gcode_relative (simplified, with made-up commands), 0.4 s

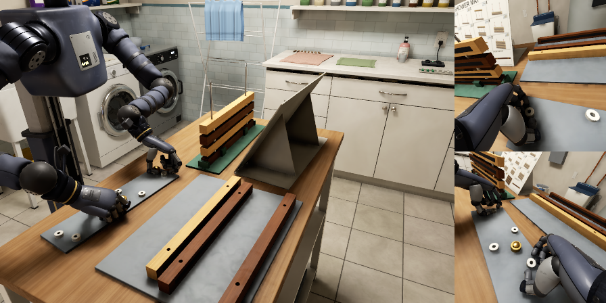R 351 -397 4, -9 38 -92, 97 23 0, 19, tips 17 23 106, 17 70 108, 6 44 75, -10 40 66, -21 39 59. L 431 -197 9, 9 -38 -92, -98 -22 0, 19, tips 17 -23 106, 17 -71 107, 7 -44 74, -10 -40 66, -21 -39 59. Base. Camera 785 -1032 550, -15 88 -46, 99 17 -1

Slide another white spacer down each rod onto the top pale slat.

T1 G91 G1 X0.0 Y-0.4 Z0.0 A0.0 B0.0 C0.0 S17.6
T1 M100 (thumb) 0.1 1.6 0.7
T1 M100 (index) 0.0 -1.9 0.4
T2 G91 G1 X0.7 Y-0.8 Z-3.7 A0.0 B0.0 C0.0 S17.6
T2 M100 (thumb) 0.3 -2.7 0.2
T2 M100 (index) -0.3 2.3 -0.4
